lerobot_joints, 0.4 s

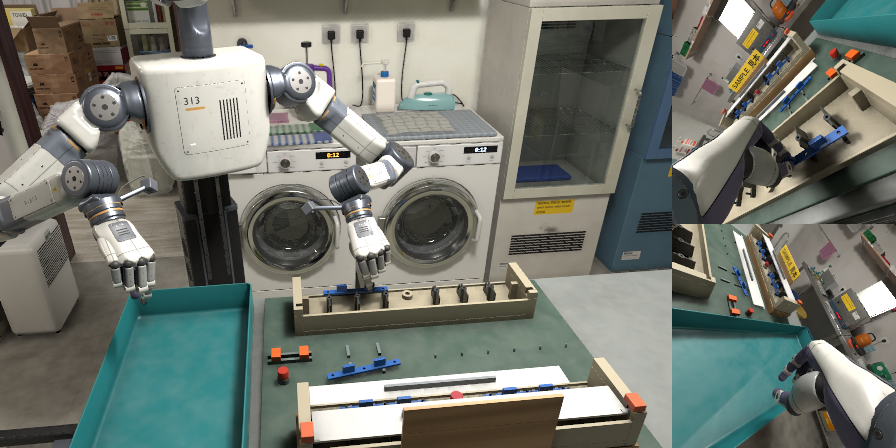R joints 21 56 -19 135 45 -82 23, 466 -254 166, 12 -12 -99, 92 39 6, 4, tips 15 33 124, 16 60 126, 6 44 74, -10 40 66, -22 39 60. L joints 22 46 -39 125 18 -71 34, 508 196 69, 19 11 -98, -94 29 -15, 0, tips 15 -38 124, 16 -54 126, 6 -45 62, -10 -42 56, -22 -41 51. Torso joints 778. Camera 1311 -283 717, -79 39 -47, 45 89 -1
{"right_j1.pos": 21.3, "right_j2.pos": 56.4, "right_j3.pos": -19.4, "right_j4.pos": 134.6, "right_j5.pos": 44.6, "right_j6.pos": -81.9, "right_j7.pos": 22.7, "right_grip.pos": 4, "right_thumb_x.pos": 14.6, "right_thumb_y.pos": 33.1, "right_thumb_z.pos": 124.0, "right_index_x.pos": 15.5, "right_index_y.pos": 60.3, "right_index_z.pos": 125.5, "right_middle_x.pos": 6.4, "right_middle_y.pos": 43.7, "right_middle_z.pos": 74.0, "right_ring_x.pos": -9.7, "right_ring_y.pos": 40.3, "right_ring_z.pos": 65.9, "right_little_x.pos": -21.5, "right_little_y.pos": 38.9, "right_little_z.pos": 59.6, "left_j1.pos": 21.6, "left_j2.pos": 46.0, "left_j3.pos": -39.2, "left_j4.pos": 124.7, "left_j5.pos": 17.7, "left_j6.pos": -71.5, "left_j7.pos": 34.3, "left_grip.pos": 0, "left_thumb_x.pos": 14.9, "left_thumb_y.pos": -38.3, "left_thumb_z.pos": 124.1, "left_index_x.pos": 16.2, "left_index_y.pos": -54.2, "left_index_z.pos": 125.7, "left_middle_x.pos": 6.5, "left_middle_y.pos": -44.8, "left_middle_z.pos": 62.5, "left_ring_x.pos": -10.4, "left_ring_y.pos": -42.4, "left_ring_z.pos": 56.2, "left_little_x.pos": -21.6, "left_little_y.pos": -41.0, "left_little_z.pos": 51.3, "t1.pos": 778.2}

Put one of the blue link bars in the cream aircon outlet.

{"right_j1.pos": 21.3, "right_j2.pos": 56.5, "right_j3.pos": -19.4, "right_j4.pos": 134.6, "right_j5.pos": 44.7, "right_j6.pos": -81.9, "right_j7.pos": 22.7, "right_grip.pos": 4, "right_thumb_x.pos": 14.6, "right_thumb_y.pos": 32.4, "right_thumb_z.pos": 123.9, "right_index_x.pos": 15.4, "right_index_y.pos": 60.2, "right_index_z.pos": 125.5, "right_middle_x.pos": 6.4, "right_middle_y.pos": 43.7, "right_middle_z.pos": 73.8, "right_ring_x.pos": -9.7, "right_ring_y.pos": 40.1, "right_ring_z.pos": 65.0, "right_little_x.pos": -21.0, "right_little_y.pos": 39.0, "right_little_z.pos": 59.2, "left_j1.pos": 20.5, "left_j2.pos": 45.8, "left_j3.pos": -39.6, "left_j4.pos": 123.7, "left_j5.pos": 16.4, "left_j6.pos": -70.0, "left_j7.pos": 34.5, "left_grip.pos": 0, "left_thumb_x.pos": 15.7, "left_thumb_y.pos": -50.3, "left_thumb_z.pos": 119.9, "left_index_x.pos": 18.0, "left_index_y.pos": -42.8, "left_index_z.pos": 121.5, "left_middle_x.pos": 6.5, "left_middle_y.pos": -44.8, "left_middle_z.pos": 62.3, "left_ring_x.pos": -10.6, "left_ring_y.pos": -42.6, "left_ring_z.pos": 56.0, "left_little_x.pos": -21.0, "left_little_y.pos": -40.6, "left_little_z.pos": 51.6, "t1.pos": 778.2}
